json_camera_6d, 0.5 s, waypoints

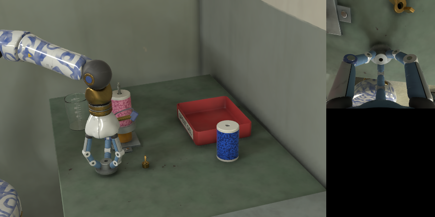R -154 142 1266, 4 90 43, -8 44 -90, 27, tips 0 -21 146, 19 11 146, -19 11 146. Camera 706, -5 -90 -44
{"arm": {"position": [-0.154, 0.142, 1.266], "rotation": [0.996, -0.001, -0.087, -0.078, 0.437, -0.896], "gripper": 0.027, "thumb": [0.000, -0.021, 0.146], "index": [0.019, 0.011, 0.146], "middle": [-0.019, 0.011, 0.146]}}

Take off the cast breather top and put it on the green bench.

{"arm": {"position": [-0.153, 0.151, 1.271], "rotation": [0.996, -0.003, -0.087, -0.077, 0.437, -0.896], "gripper": 0.013, "thumb": [0.000, -0.015, 0.143], "index": [0.010, 0.007, 0.142], "middle": [-0.011, 0.005, 0.142]}}
